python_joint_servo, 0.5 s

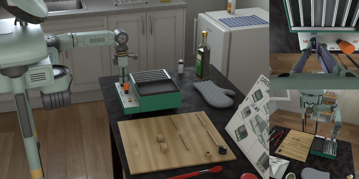R joints -91 104 92 93 76 87 5, 614 376 106, 0 0 -100, -11 -99 0, 11. Torso joints 618. Base. Camera 150 -1312 939, 27 85 -45, 95 -31 -4
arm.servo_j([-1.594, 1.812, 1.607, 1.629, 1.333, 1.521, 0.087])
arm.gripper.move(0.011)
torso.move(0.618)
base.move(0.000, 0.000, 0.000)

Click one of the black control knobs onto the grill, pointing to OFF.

arm.servo_j([-1.594, 1.816, 1.604, 1.630, 1.328, 1.523, 0.086])
arm.gripper.move(0.024)
